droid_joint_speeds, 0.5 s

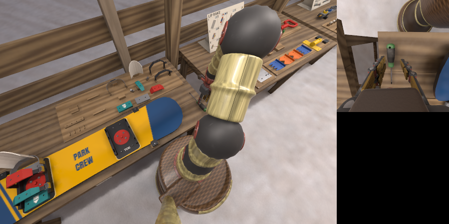R joints 52 4 37 109 0 30 130, 303 -350 78, 0 -1 -100, 2 100 -1, 47. Torso joints 220. Base. Camera 27 148 865, 38 -28 -88, -59 -81 0

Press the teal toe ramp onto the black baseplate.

[-0.35, -0.13, -0.04, 0.09, 0.02, 0.08, -0.97, 0.44, 0.000, 0.000, 0.000, 0.000]
